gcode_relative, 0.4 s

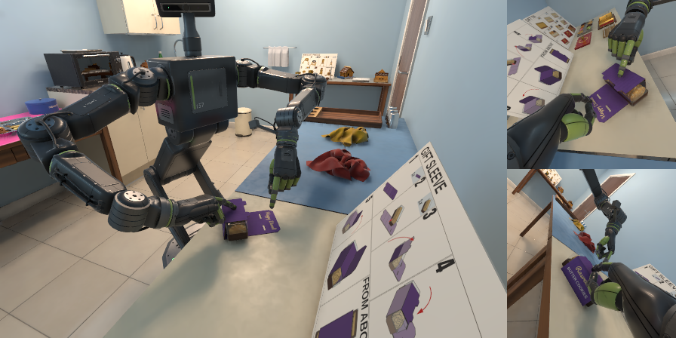R 467 -274 813, 24 42 -87, 5 89 45, 0, tips 33 78 94, 28 113 120, 5 40 64, -10 37 59, -22 37 55. L 479 -73 832, -17 -8 -98, -73 68 7, 0, tips 33 -78 95, 29 -110 121, 6 -40 64, -10 -38 59, -22 -38 55. Base. Camera 893 -571 1232, -63 63 -45, 71 70 -2

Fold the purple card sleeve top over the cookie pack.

T1 G91 G1 X0.4 Y-0.3 Z-1.1
T1 M100 (index) 1.2 -1.3 0.9
T2 G91 G1 X13.8 Y19.2 Z-26.7 A7.5 B-4.9 C-0.3 S0.0
